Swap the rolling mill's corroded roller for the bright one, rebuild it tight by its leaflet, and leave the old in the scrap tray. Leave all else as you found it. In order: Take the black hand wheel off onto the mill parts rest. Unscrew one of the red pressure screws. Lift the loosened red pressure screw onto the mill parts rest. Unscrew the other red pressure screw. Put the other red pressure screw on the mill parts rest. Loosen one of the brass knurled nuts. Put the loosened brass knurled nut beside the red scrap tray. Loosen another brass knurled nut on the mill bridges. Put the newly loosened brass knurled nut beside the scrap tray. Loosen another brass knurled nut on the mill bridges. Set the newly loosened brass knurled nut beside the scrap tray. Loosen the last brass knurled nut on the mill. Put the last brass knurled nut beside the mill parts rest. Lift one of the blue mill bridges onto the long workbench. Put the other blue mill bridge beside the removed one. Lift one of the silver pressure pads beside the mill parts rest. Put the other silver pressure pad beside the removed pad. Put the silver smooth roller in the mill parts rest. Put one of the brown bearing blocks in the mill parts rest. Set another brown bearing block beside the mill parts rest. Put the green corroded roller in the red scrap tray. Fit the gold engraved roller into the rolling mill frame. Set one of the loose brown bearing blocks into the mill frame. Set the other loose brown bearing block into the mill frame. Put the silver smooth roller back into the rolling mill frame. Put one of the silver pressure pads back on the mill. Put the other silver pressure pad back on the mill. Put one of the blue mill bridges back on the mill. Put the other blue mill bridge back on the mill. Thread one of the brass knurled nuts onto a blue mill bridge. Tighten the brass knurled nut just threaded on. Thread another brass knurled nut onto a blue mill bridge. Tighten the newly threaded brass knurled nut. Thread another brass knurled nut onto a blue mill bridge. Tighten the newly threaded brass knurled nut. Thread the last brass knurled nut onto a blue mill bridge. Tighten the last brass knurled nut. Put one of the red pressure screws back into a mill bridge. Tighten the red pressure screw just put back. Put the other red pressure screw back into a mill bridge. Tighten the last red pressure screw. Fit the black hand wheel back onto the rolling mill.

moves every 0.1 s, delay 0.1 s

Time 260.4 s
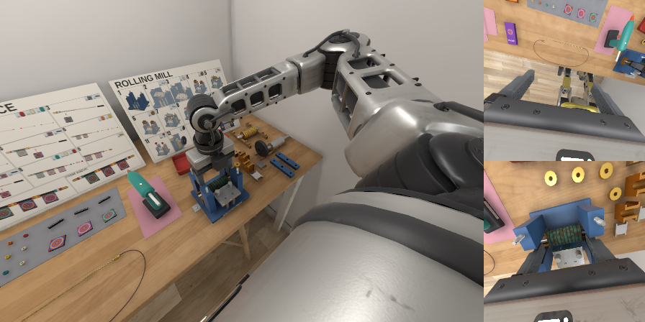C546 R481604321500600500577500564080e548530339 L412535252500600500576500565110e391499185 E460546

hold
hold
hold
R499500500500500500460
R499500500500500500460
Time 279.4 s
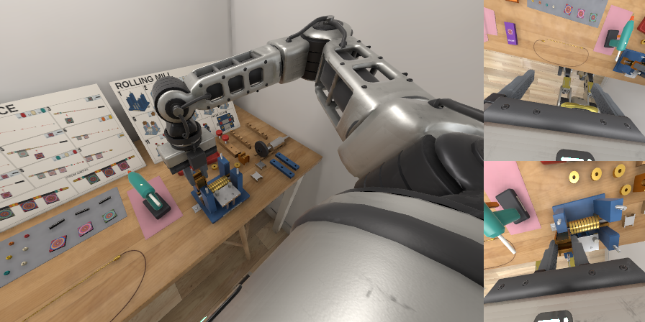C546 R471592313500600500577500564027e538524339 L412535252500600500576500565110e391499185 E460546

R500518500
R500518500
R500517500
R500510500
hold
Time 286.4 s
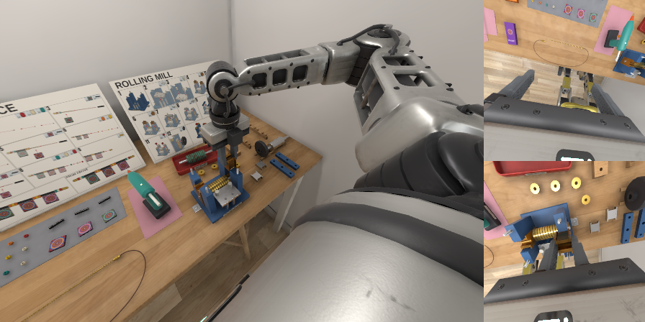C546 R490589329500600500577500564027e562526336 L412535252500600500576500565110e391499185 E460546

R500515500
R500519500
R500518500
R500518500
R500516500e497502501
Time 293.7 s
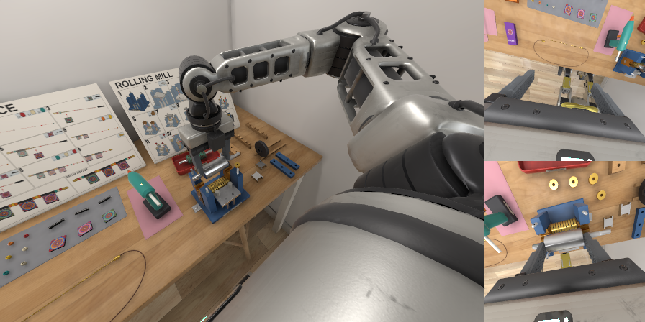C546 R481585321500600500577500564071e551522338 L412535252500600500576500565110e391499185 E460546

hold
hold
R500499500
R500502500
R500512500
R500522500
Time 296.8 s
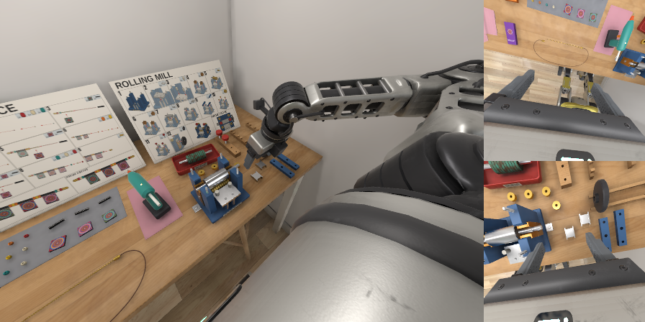C546 R513596335479595525577500564080e595535317 L412535252500600500576500565110e391499185 E460546

R504538503503500503500
R501523501502500502500
hold
hold
hold
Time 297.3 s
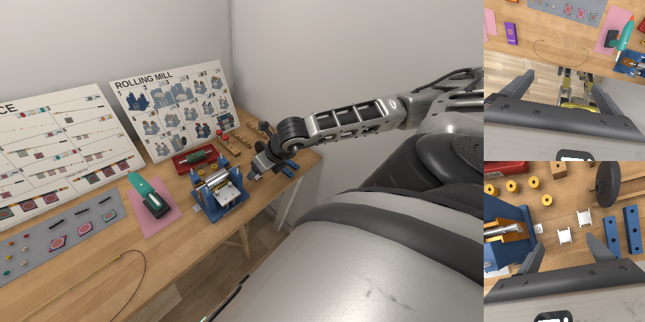C546 R515609336476593529577500564080e596537315 L412535252500600500576500565110e391499185 E460546

R500508500500500500460
R500517500500500500460
R500521500500500500465
R500519500
R500511500
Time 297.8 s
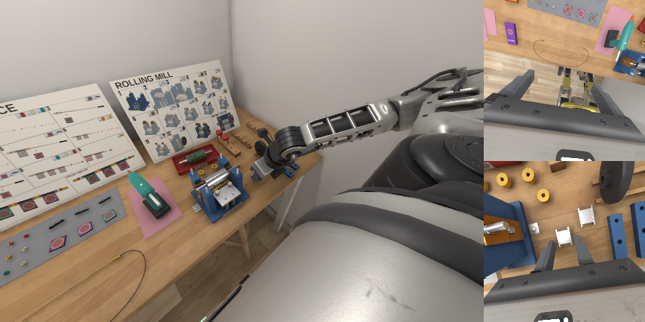C546 R514616336476593529577500564036e594537317 L412535252500600500576500565110e391499185 E460546

R500503500
hold
hold
R500500500499500500464
hold
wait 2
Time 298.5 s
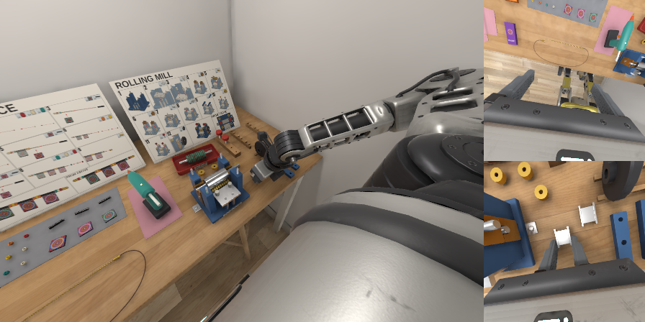C546 R515618336476593528577500564026e593537318 L412535252500600500576500565110e391499185 E460546

R500497500
R500491500
R498480499
R495467498
R490458496
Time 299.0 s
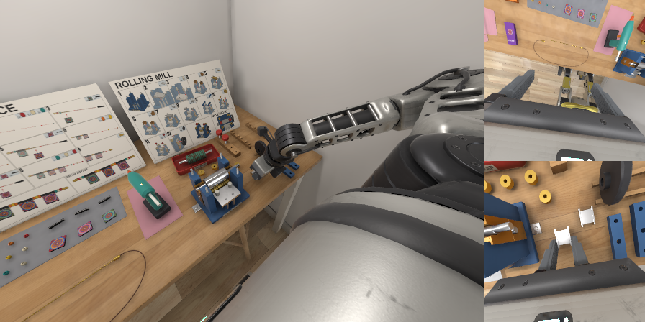C546 R514612336476593529577500564026e595537317 L412535252500600500576500565110e391499185 E460546

R482455493
R474459490
R467464487e467485529 Le500499500
R464474486e459482531
R464488487e456482528
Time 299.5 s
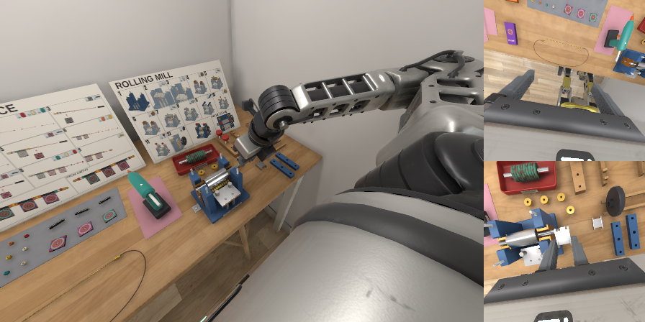C546 R499589330476593529577500564026e583531327 L412535252500600500576500565110e391499185 E460546

R473501489e465490520
R487505496
R498505499
hold
hold
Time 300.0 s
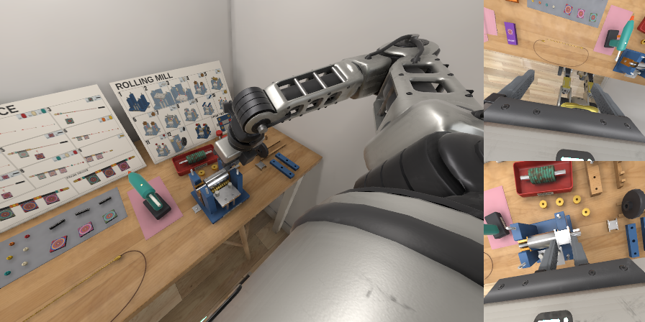C546 R492591327476593528577500564026e573529332 L412536252500600500576500565110e391499185 E460546

hold
R500502500
R500504500501499500500
R500505500
R501506499
hold
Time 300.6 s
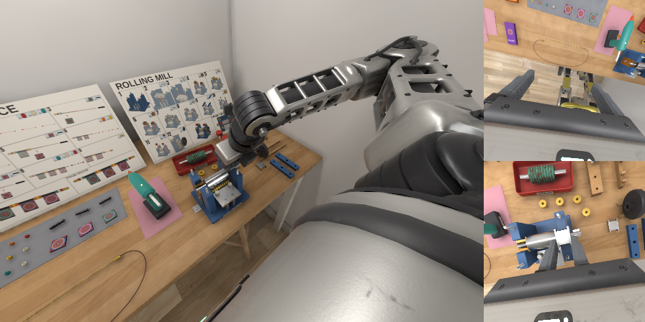C546 R492592327476593529577500564026e573530332 L412536252500600500576500565110e391499185 E460546

R500501500
hold
hold
R500506500
R500511500
R500508500
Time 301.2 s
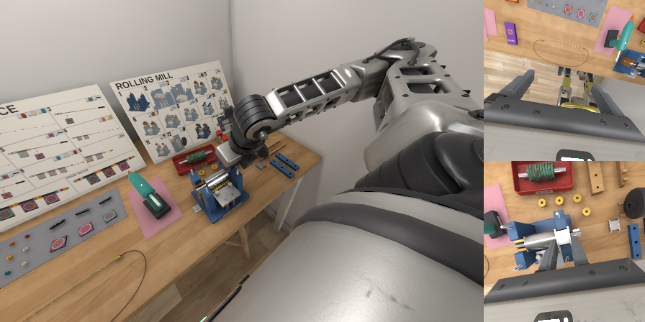C546 R492594327476593529577500564026e573531332 L412536252500600500576500565110e391499185 E460546

hold
hold
R500500500500500500510
hold
hold
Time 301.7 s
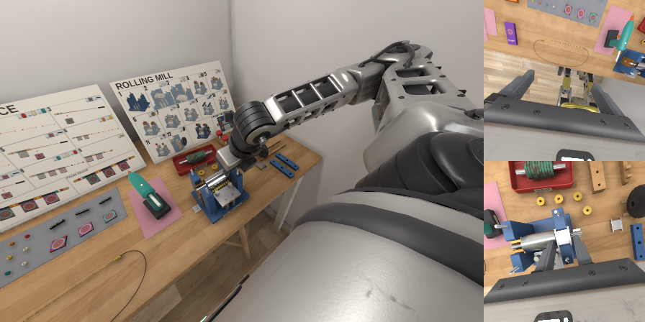C546 R492596327476593529576500564036e573531333 L412536252500600500576500565110e391499185 E460546

hold
R500499500
R500491500
R501481501
R506473505
R514471511
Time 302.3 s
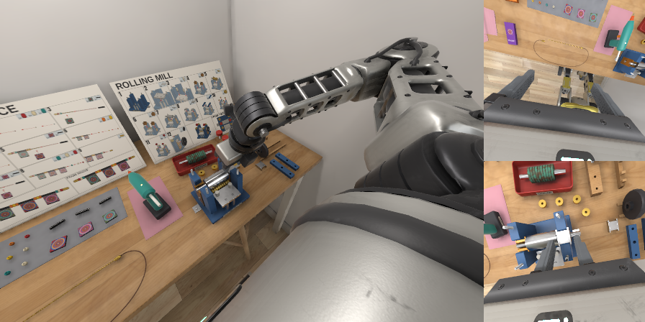C546 R493591328476593529576500564036e574530332 L412536252500600500576500565110e391499185 E460546

R524487520
R532507527
R534522528
R533529526
R530533525
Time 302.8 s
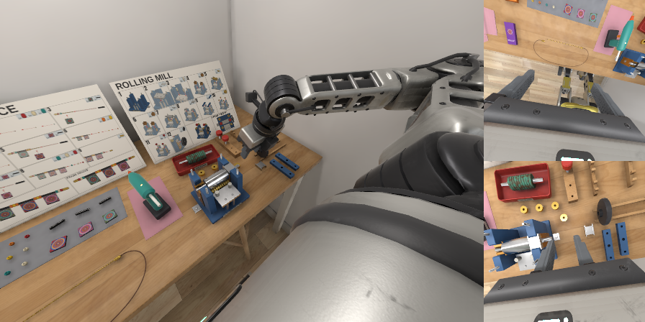C546 R507591340476593529576500565036e591534321 L412536252500600500576500565110e391499185 E460546

R527535523500501500500
R522536518
R517533513
R509520507
R503506502
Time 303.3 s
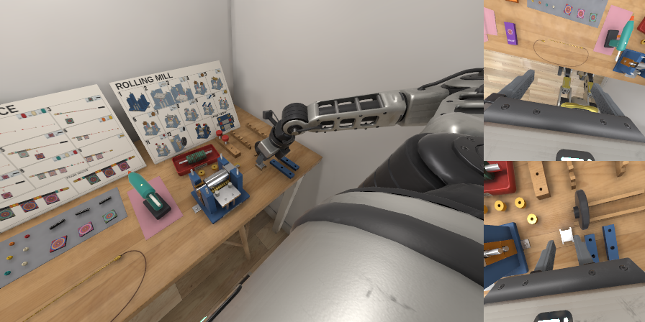C546 R519610350476593529577500564036e598537313 L412536252500600500576500565110e391499185 E460546

hold
hold
R500508500
R500517500
R500521500
R500519500
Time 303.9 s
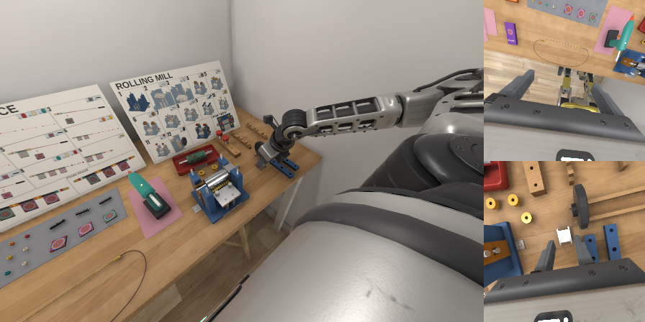C546 R520615350476593529577500564036e596537315 L412536252500600500576500565110e391499185 E460546

R500511500
hold
R500500500
hold
R500500500500500500464
hold
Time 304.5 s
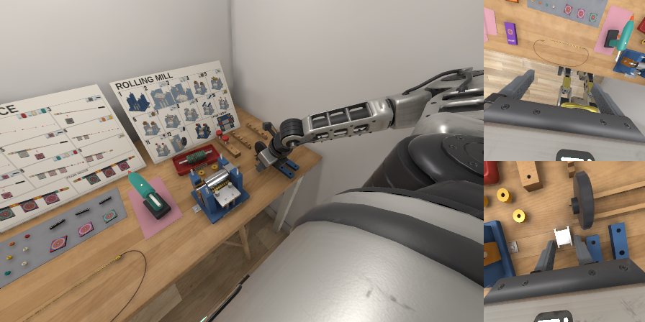C546 R520619350476593529577500564036e595537316 L412536252500600500576500565110e391499185 E460546

hold
hold
R500499500
R500494500
R499486500
R496474497
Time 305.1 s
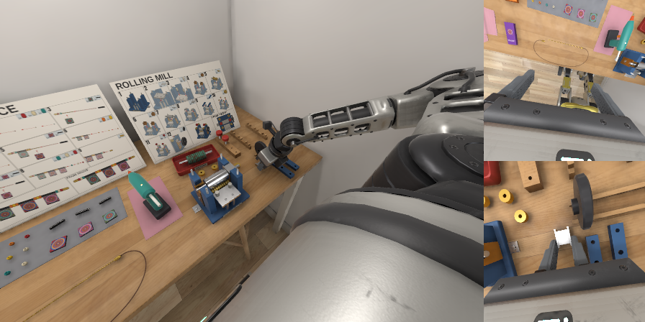C546 R519616350476593529577500564026e596537315 L412536252500600500576500565110e391499185 E460546

R491464493e504501494
R483460487
R476462480
R470468475
R466474473e473489526 Le500499500
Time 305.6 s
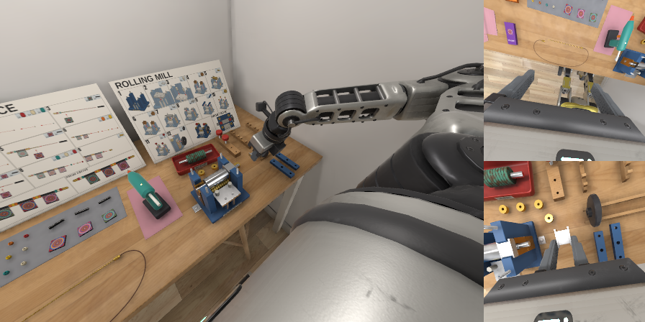C546 R511597343476593529577500564026e596536316 L412535252500600500576500565110e391499185 E460546

R464480471e465485530
R463483470e458484530
R462487468e450482529
R461489468e446482527
R461492468e440484522
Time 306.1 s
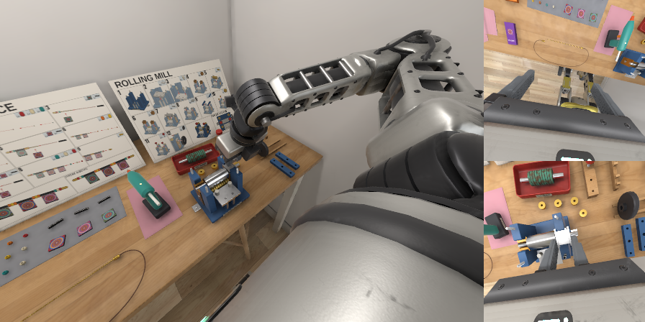C546 R491587326476593529577499564026e575528331 L412535252500600500576500565110e391499185 E460546

R462497468e437488516
R465504471e442495511
R471510476e450499505
R484510486e472503502
R495507496e492504501
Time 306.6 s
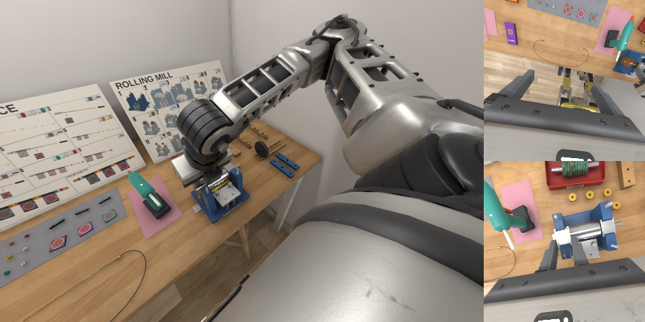C546 R473589311476593529577499564026e543523339 L412535252500600500576500565110e391498185 E460546

R500504500
hold
hold
hold
R501501500500499500500
R501503500
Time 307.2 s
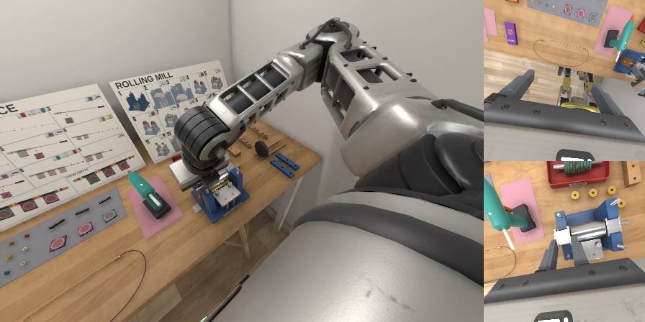C546 R473591311476593529577500564026e541524339 L412535252500600500576500565110e391499185 E460546

R500505500
R500506500
R500504500
hold
R500500500
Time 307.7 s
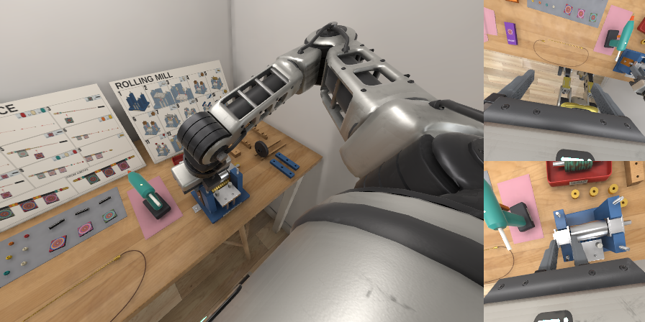C546 R473593311476593529577500564026e541526339 L412535252500600500576500565110e391499185 E460546

hold
R500501500
R500506500
R500510500
R500508500
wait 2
